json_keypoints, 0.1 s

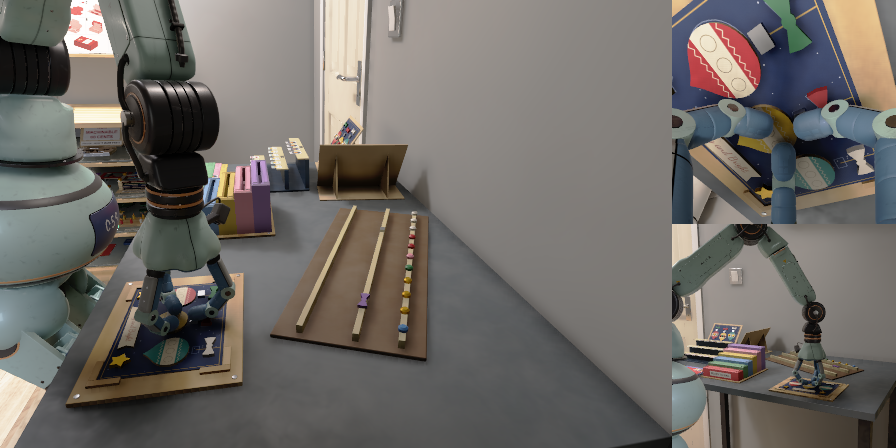R 246 -389 12, -9 0 -100, 51 -86 -4, 18, tips 0 -17 132, 14 8 131, -15 8 133. Base. Camera 349 -848 336, 18 90 -40, 98 -19 2
{"arm": {"points": [256.9, -388.4, 131.2, 236.7, -372.7, 12.4, 256.1, -405.1, 10.8], "thumb": [0.0, -17.1, 132.4], "index": [14.2, 8.0, 131.4], "middle": [-14.9, 8.4, 132.8]}, "base": [0.0, 0.0, 0.000]}

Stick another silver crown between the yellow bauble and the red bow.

{"arm": {"points": [257.0, -388.7, 141.2, 236.3, -372.1, 22.5, 256.5, -405.7, 20.8], "index": [16.1, 9.7, 133.8], "middle": [-14.7, 8.4, 132.6]}, "base": [-0.2, -0.2, 0.000]}
